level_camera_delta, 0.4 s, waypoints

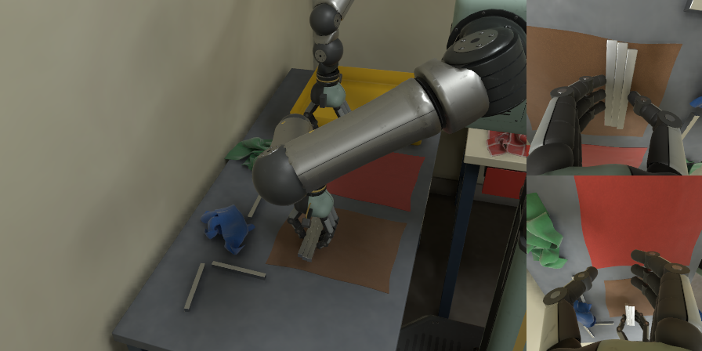R 117 840 1281, 0 100 -1, 94 0 -35, 49, tips 0 -34 145, 23 32 146, 0 33 146, -23 33 146. L 55 945 978, -1 100 0, -94 -1 33, 31, tips 0 29 145, 23 -19 146, 0 -19 146, -23 -19 146. Base. Camera 998, -4 61 79, 100 7 0

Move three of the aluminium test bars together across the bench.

R500500501t500500500i500500500m500500500r500500500 L519524537500502500485t500484496i500509498m500509498r500509498 B500500500
